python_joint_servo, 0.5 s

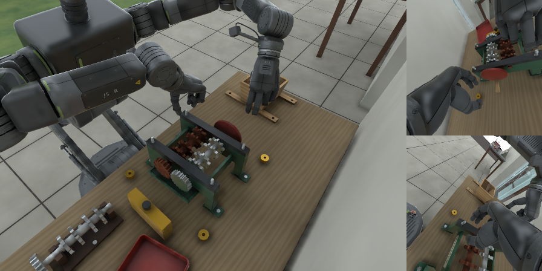R joints 123 25 -97 103 120 -52 -15, 418 52 964, 0 -1 -100, 2 100 -1, 37, tips 15 21 125, 24 72 125, 6 72 125, -10 40 66, -22 39 60. L joints 123 48 -104 86 123 -61 -29, 563 184 966, -1 -1 -100, -45 89 -1, 36, tips 15 -21 124, 24 -72 126, 6 -72 125, -10 -40 66, -21 -40 59. Torso joints 176. Base. Camera 781 -344 1455, -39 53 -76, 78 62 3
right.servo_j([2.152, 0.434, -1.700, 1.804, 2.100, -0.912, -0.268])
right.gripper.move(0.037)
right.move_thumb(0.015, 0.021, 0.125)
right.move_index(0.024, 0.072, 0.125)
right.move_middle(0.006, 0.072, 0.125)
right.move_ring(-0.010, 0.040, 0.066)
right.move_little(-0.022, 0.039, 0.060)
left.servo_j([2.152, 0.831, -1.820, 1.509, 2.148, -1.066, -0.512])
left.gripper.move(0.036)
left.move_thumb(0.015, -0.021, 0.124)
left.move_index(0.024, -0.072, 0.126)
left.move_middle(0.006, -0.072, 0.125)
left.move_ring(-0.010, -0.040, 0.066)
left.move_little(-0.021, -0.040, 0.059)
torso.move(0.176)
base.move(0.000, 0.000, 0.000)

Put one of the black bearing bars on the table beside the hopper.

right.servo_j([2.085, 0.370, -1.731, 1.782, 2.038, -0.852, -0.271])
right.move_ring(-0.010, 0.040, 0.065)
right.move_little(-0.021, 0.039, 0.060)
left.servo_j([1.970, 0.465, -1.682, 1.128, 2.280, -1.249, -0.955])
left.move_index(0.024, -0.072, 0.125)
left.move_ring(-0.010, -0.040, 0.065)
